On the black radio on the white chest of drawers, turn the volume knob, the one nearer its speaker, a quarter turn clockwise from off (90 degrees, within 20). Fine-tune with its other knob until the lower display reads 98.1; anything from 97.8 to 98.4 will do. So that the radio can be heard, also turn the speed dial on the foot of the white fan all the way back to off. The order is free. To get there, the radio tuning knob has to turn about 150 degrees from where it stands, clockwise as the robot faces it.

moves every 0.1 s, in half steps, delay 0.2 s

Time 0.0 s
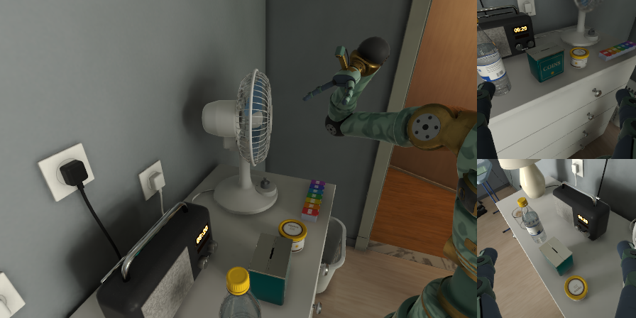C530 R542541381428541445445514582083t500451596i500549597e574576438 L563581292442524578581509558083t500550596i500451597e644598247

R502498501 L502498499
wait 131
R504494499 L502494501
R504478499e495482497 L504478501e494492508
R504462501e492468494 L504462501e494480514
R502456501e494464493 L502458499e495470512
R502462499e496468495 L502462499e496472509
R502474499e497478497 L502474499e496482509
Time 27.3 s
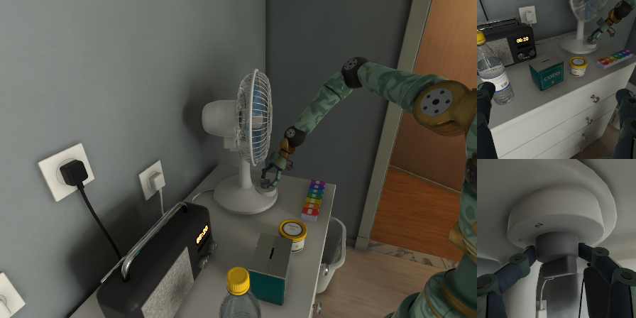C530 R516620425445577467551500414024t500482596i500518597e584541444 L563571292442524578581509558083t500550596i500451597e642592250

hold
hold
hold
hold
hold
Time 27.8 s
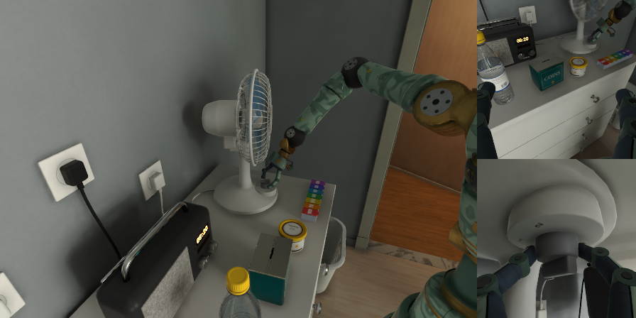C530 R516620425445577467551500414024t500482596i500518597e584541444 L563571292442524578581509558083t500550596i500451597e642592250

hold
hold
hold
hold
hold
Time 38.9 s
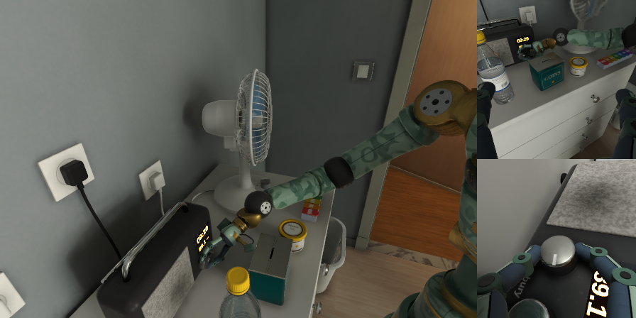C530 R477618348429536439474407474021t500485596i500517597e564598402 L563571292442524578581509558083t500550596i500451597e643592250

R504498505485502506500
R504498505493502504500
hold
hold
R502498501
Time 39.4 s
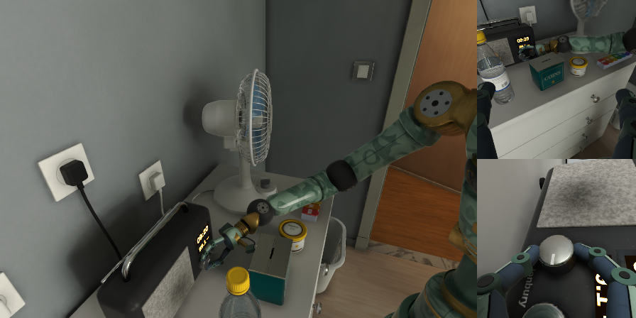C530 R477618348427520434481402491021t500484596i500516597e566600401 L563571292442524578581509558083t500550596i500451597e643592250

hold
hold
hold
R502498501
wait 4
Rt500508497i500488496
Rt500499500i500499500
Rt500498500i500502500
Rt500496500i500504500
Rt500495500i500505500
hold
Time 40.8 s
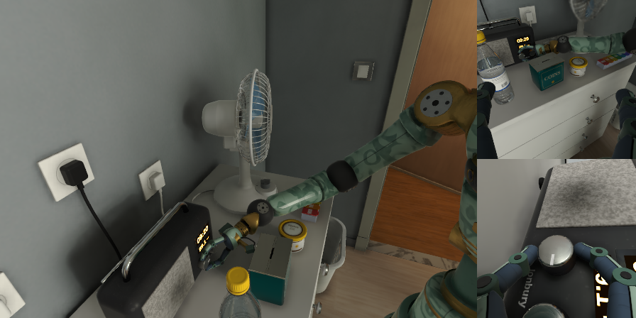C530 R477618348427520434481402491025t500481597i500518597e566600400 L563571292442524578581509558083t500550596i500451597e643592250

Rt500498500
hold
R504498505501498502500
R509498516501492504500
R511500526502488506500
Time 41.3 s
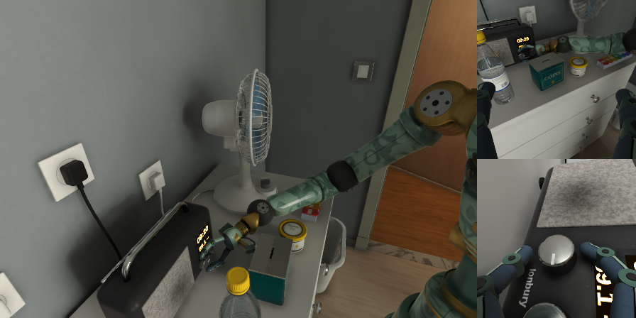C530 R477618348427520434482402491034t500477597i500522597e566600400 L563571292442524578581509558083t500550596i500451597e643592250

R512498530503486510500
R515498531505486509500
R516496535508490508500
R513494532519494503500
R510494520535496492500
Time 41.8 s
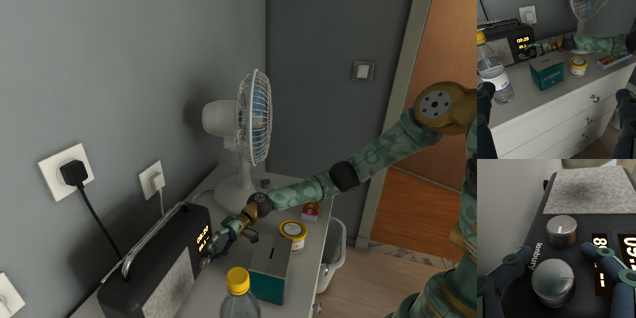C530 R480618355434518427489402486034t500477597i500522597e569602402 L563571292442524578581509558083t500550596i500451597e643592250

R507494511546500485500
R504496505549502482500
R502496499549502482500
R501494498549502482500
R500494500549504482500
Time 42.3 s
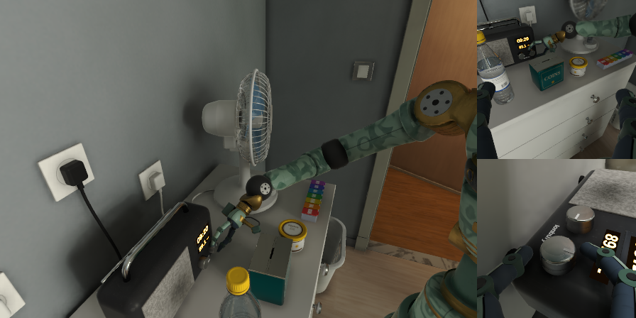C530 R482618359439550438480415451034t500477597i500522597e565591414 L563571292442524578581509558083t500550596i500451597e643592250

R500494500550504484500
R501496498551504488500
R501496496551506488500
R501496496549506489500
R501496496543502490500
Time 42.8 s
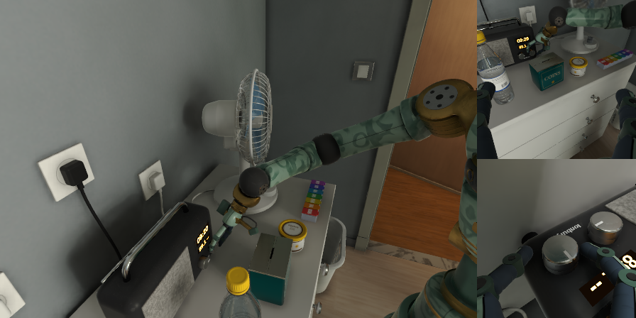C530 R481618359447580472467450420034t500477597i500522597e556584410 L563571292442524578581509558083t500550596i500451597e643592250

R501496498539500489500
R504498499532500489500
R502498499526500491500
R502498499521500492500
R502498499513500496500
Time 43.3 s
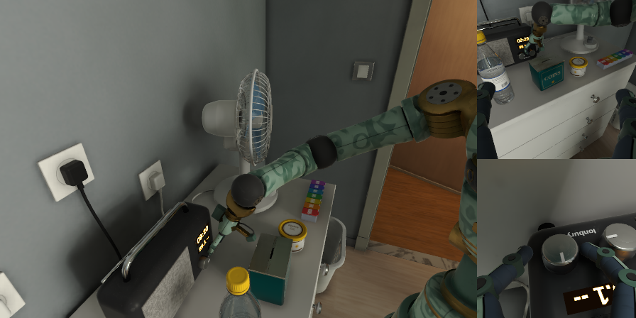C530 R481617359456590504463486408034t500477597i500522597e549580399 L563571292442524578581509558083t500550596i500451597e643592250

hold
hold
R502500501
hold
hold
hold
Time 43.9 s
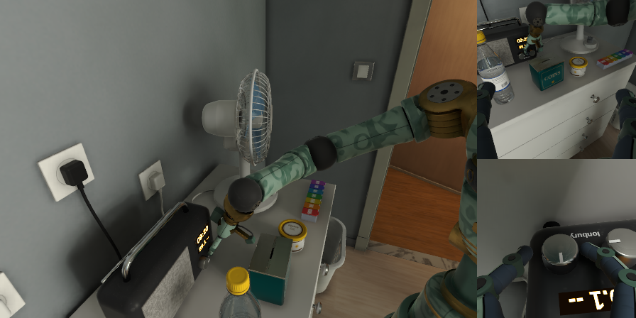C530 R481617358458590512462495408034t500477597i500522597e547579395 L563571292442524578581509558083t500550596i500451597e643592250

R502498499
hold
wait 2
Rt500505500i500495500
hold
Rt500506500i500494500
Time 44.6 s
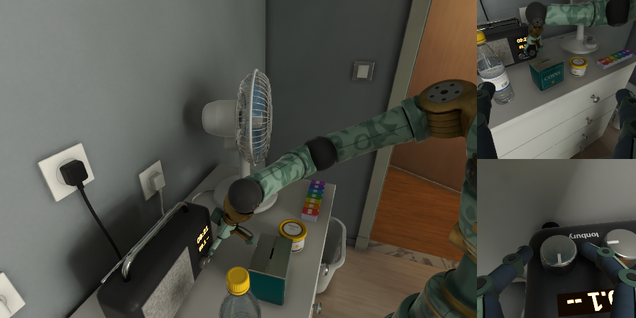C530 R481617358458590512462495408034t500477597i500522597e547579395 L563571292442524578581509558083t500550596i500451597e643592250

Rt500506500i500499500
R501500502t500506500
Rt500503499i500494498
Rt500508497i500484495
Rt500513494i500476490
R502498501494500502500t500515493i500475489
R503496503485500504500t500516493
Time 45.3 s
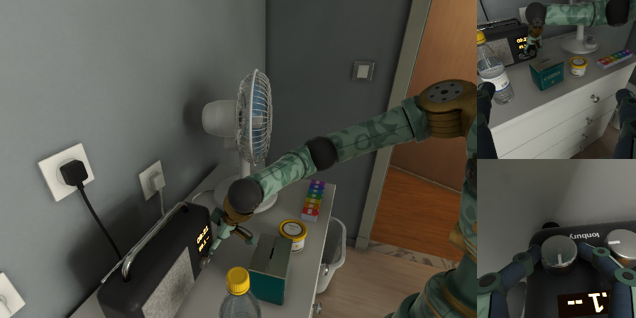C530 R481618358458590512462495408022t500485597i500518597e547579395 L563571292442524578581509558083t500550596i500451597e643592250

R503496503475500509500
R504496505468500513500
R504498505460500513500
R504498505457498510500
R504498505457498510500
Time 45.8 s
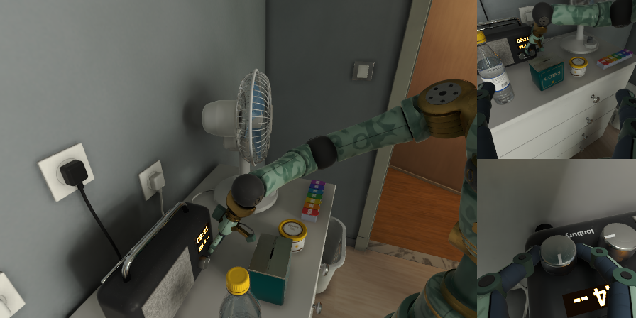C530 R481618358453588497463477410021t500485596i500517597e550581401 L563571292442524578581509558083t500550596i500451597e643592250

R504500505457496510500
R504500505455496510500
R504500505456496512500
R503500503458496514500
R503500503458496514500
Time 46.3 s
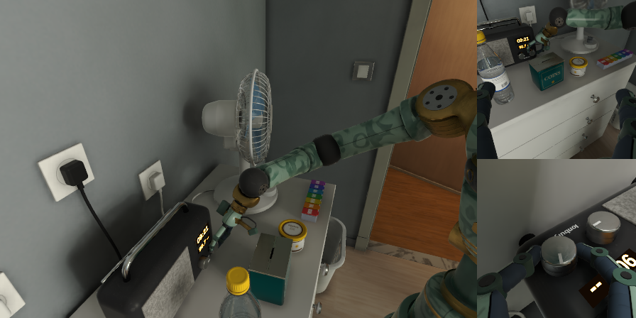C530 R481618359445574462469440426021t500486596i500517597e557585411 L563571292442524578581509558083t500550596i500451597e643592250

R505500503456498514500
R505500503457500516500
R503500503461500517500
R503500503463498514500
R503500503466498513500
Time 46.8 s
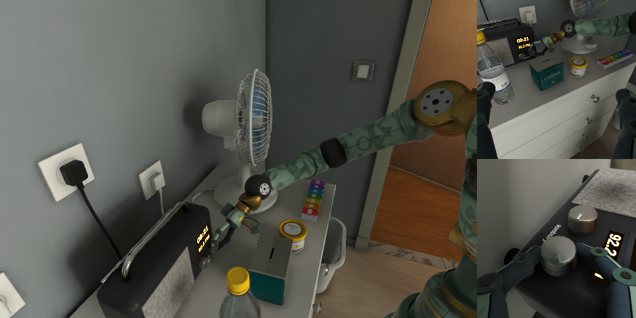C530 R481618359438545436481412456021t500485596i500517597e564591414 L563571292442524578581509558083t500550596i500451597e643592250

R503500503470500512500
R503500503476500511500
R503498503481498507500
R505498503487498506500
R504498501
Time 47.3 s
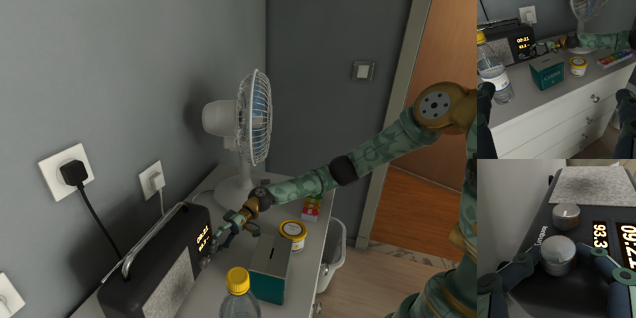C530 R481618359434517427493402483021t500485596i500517597e570601406 L563571292442524578581509558083t500550596i500451597e643592250

hold
hold
R502498501500500500500
hold
hold
hold
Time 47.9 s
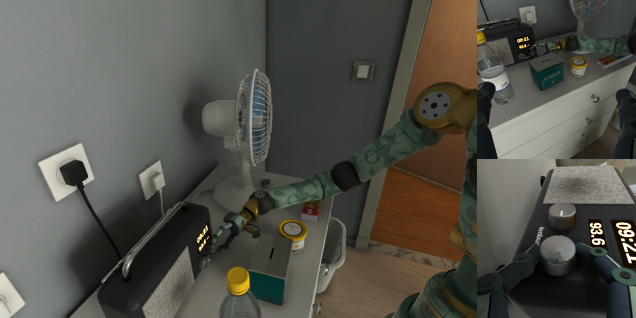C530 R481618359434512426495401488021t500485596i500517597e571602403 L563571292442524578581509558083t500550596i500451597e643592250

Rt500510497i500485495
Rt500502500i500497500
Rt500498500i500502500
Rt500496500i500503500
Rt500494499i500505499
hold
Rt500497500i500502500
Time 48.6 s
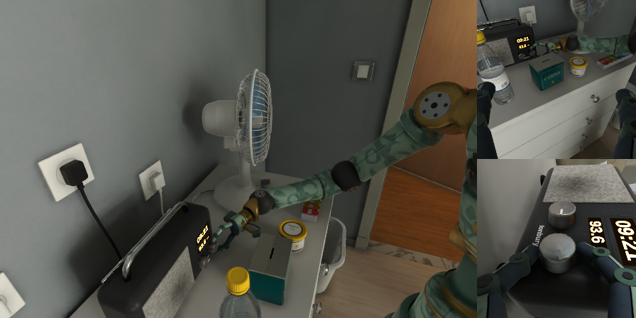C530 R481618359434512426495401488027t500481597i500519597e571602403 L563571292442524578581509558083t500550596i500451597e643592250

hold
R502498499506500498500
R504496499519500493500
R504492499532500487500
R501492498543500482500
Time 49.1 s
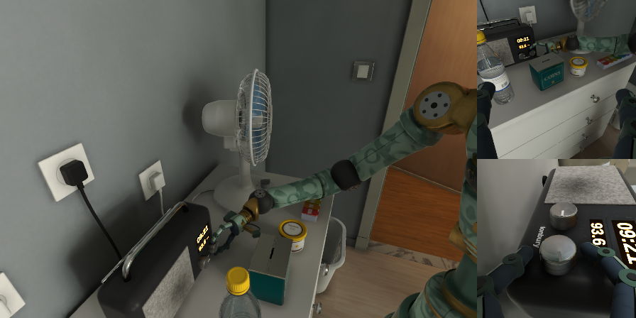C530 R481618359434513426495401487034t500477596i500522597e571602404 L563571292442524578581509558083t500550596i500451597e643592250

R501494498550500480500
R502496501552502479500
R502496499552504479500
R501494498553504481500
R501494498553506483500
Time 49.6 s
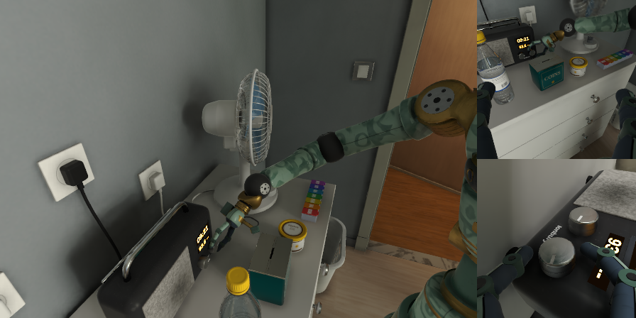C530 R481618359440556442478419445034t500477597i500522597e562586416 L563571292442524578581509558083t500550596i500451597e643592250

R501496498556506485500
R501496498555504487500
R501496496551504490500
R501498498547504489500
R503498497539502489500
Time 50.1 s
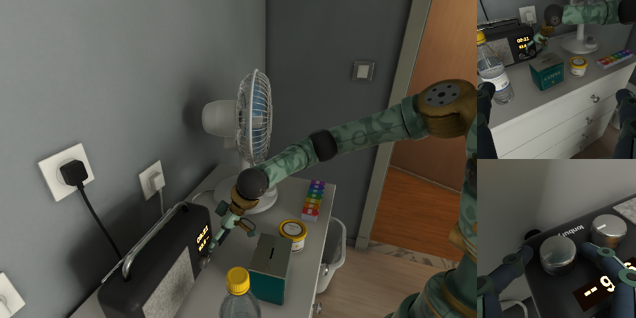C530 R481618359449584481465460415034t500477597i500522597e553581408 L563571292442524578581509558083t500550596i500451597e643592250

R503498497532500489500
R502496499526500491500
R502496499519500493500
hold
hold
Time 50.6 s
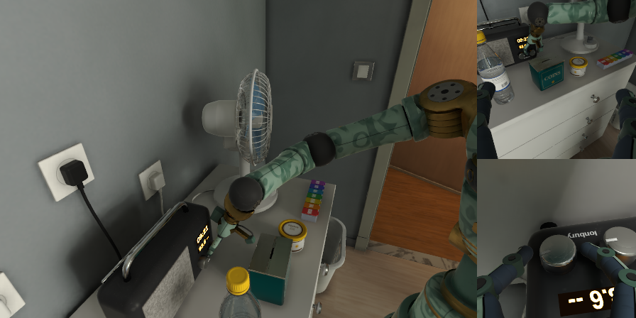C530 R481617358457590510462493408034t500477597i500522597e547577397 L563571292442524578581509558083t500550596i500451597e643592250

Rt500504500i500496500
Rt500505500i500494500
Rt500505500
Rt500505500i500494500
Rt500505500i500499500
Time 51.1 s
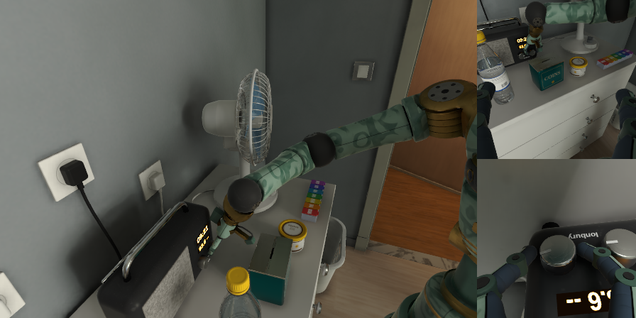C530 R481617358458590512462495408028t500480597i500520597e546577396 L563571292442524578581509558083t500550596i500451597e643592250

Rt500502500i500496499
Rt500507497i500487495
Rt500513495i500478491
Rt500516493i500475488
R502498501492500502500i500476489
R503498503483500507500
R504498505472500510500
R504500505464500512500
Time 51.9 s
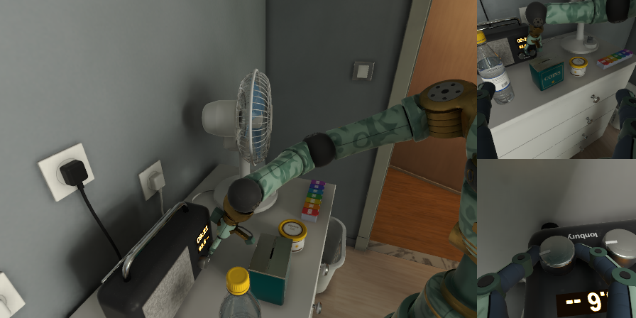C530 R481617358458590510462492408021t500485596i500516597e547577396 L563571292442524578581509558083t500550596i500451597e643592250

R504500505460498513500
R504500505457498510500
R504500505455496508500
R504500505455496510500
R503500503456496512500
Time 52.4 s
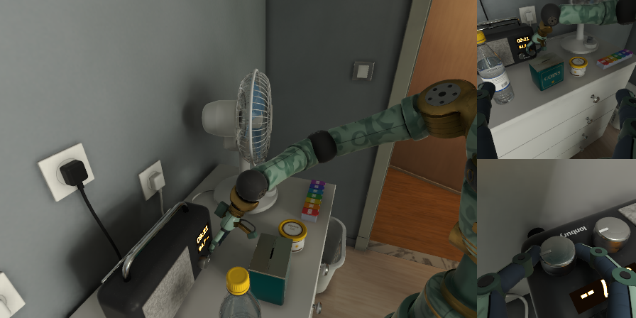C530 R481618358449584481465459416021t500485596i500517597e552581407 L563571292442524578581509558083t500550596i500451597e643592250

R503500503458496512500
R503502503458496514500
R503502503457498516500
R505500503457498516500
R503500503459498516500
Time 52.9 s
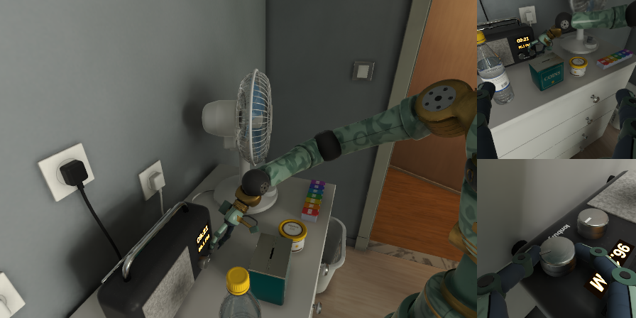C530 R481618359442562448475425439021t500485596i500516597e560584415 L563571292442524578581509558083t500550596i500451597e643592250

R502500501461500515500
R502500501464500514500
R502500501468498513500
R502500501472498512500
R502500501478500510500
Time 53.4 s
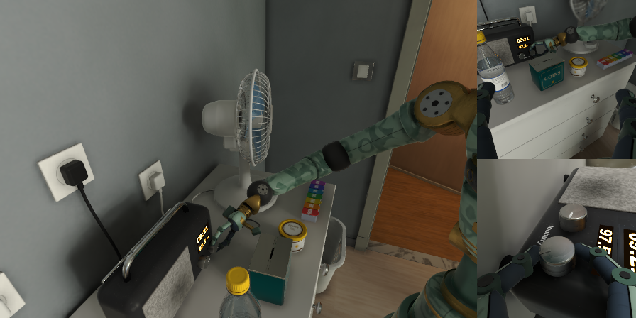C530 R481618359435530430487405471021t500485596i500516597e567594413 L563571292442524578581509558083t500550596i500451597e643592250

R502500501483500507500
R502498501489498505500
hold
hold
R502496501506500498500
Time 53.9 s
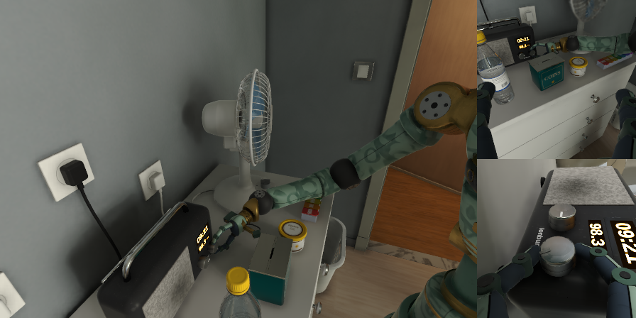C530 R481618359434511425495401489021t500485596i500516597e570602404 L563571292442524578581509558083t500550596i500451597e643592250

R502496501513500494500
R502496501513502494500
R503498503510502497500
R503498503506500498500
hold
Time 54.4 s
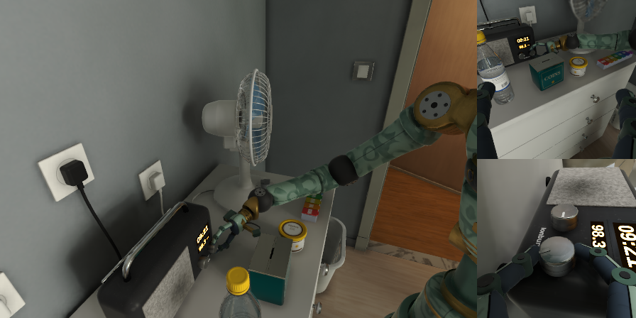C530 R481618359435518426493402483021t500484596i500516597e570600407 L563571292442524578581509558083t500550596i500451597e643592250

hold
Rt500512495i500482493
Rt500504499i500494499
Rt500499500i500501500
Rt500497500i500503500
Rt500495500i500504500
Rt500494500i500506500
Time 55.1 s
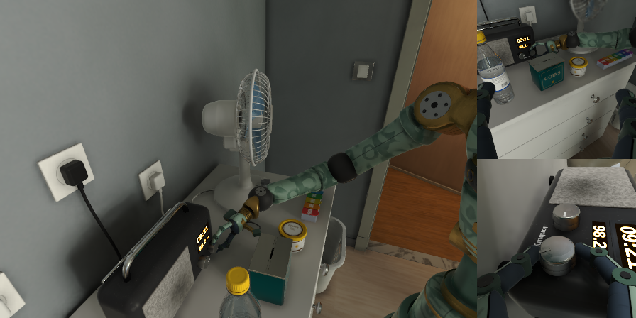C530 R481618359435520427492402480023t500483596i500517597e569599408 L563571292442524578581509558083t500550596i500451597e643592250

Ri500504500
hold
R504498501
R510494508
R517490516
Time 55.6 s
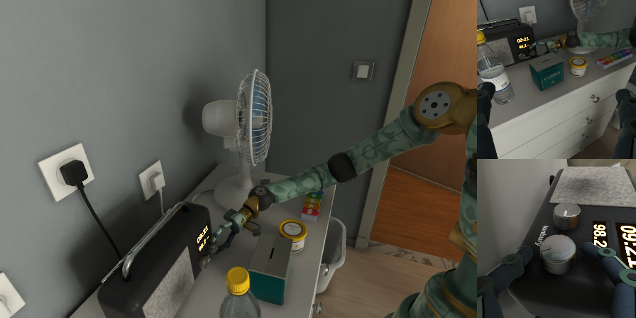C530 R481618359435520427492402480035t500477596i500523597e569599409 L563571292442524578581509558083t500550596i500451597e643592250

R530488525
R540482531
R546476533
R550474532
R547476527
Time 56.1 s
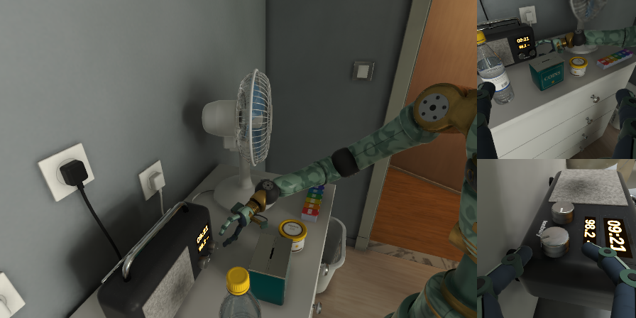C530 R487616364435520427492402480036t500477596i500523597e575598416 L563571292442524578581509558083t500550596i500451597e643592250

R541478522
R536482517e522476535
R528484513e516478529
R517490508e508490514
Re503498503
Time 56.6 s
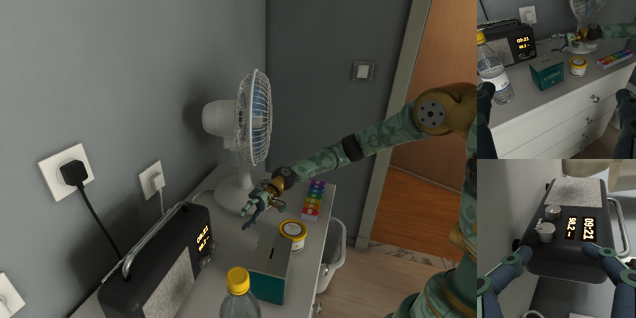C530 R499610371435520427492402480036t500477596i500523597e584592428 L563571292442524578581509558083t500550596i500451597e642592250

hold
R502498499
hold
hold
hold
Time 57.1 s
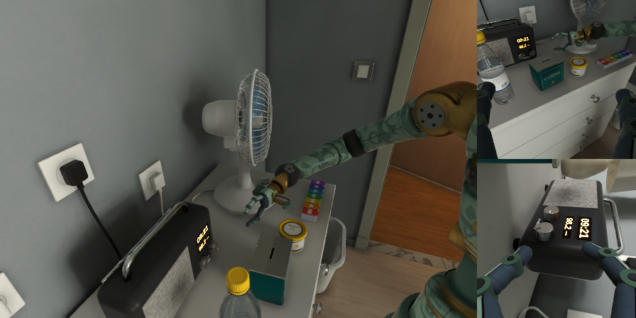C530 R501609372435520427492402480036t500477596i500523597e585591430 L563571292442524578581509558083t500550596i500451597e642592250

hold
hold
hold
hold
hold
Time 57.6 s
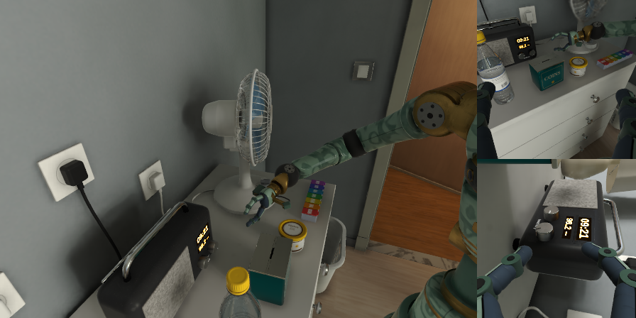C530 R501609372435520427492402480036t500477596i500523597e585591430 L563571292442524578581509558083t500550596i500451597e642592250

hold
hold
hold
hold
hold
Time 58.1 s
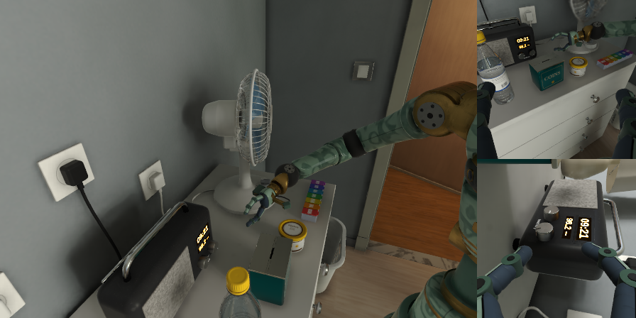C530 R501609372435520427492402480036t500477596i500523597e585591430 L563571292442524578581509558083t500550596i500451597e642592250

hold
hold
hold
hold
hold
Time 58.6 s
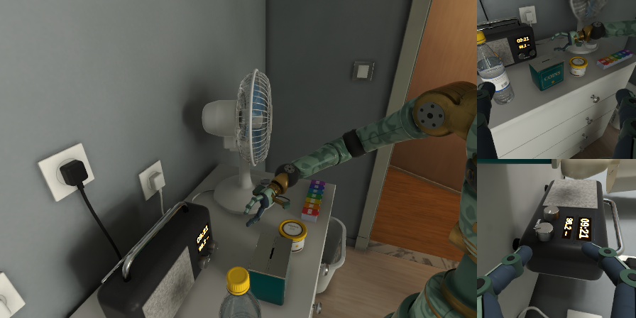C530 R501609372435520427492402480036t500477596i500523597e585591430 L563571292442524578581509558083t500550596i500451597e642592250

done
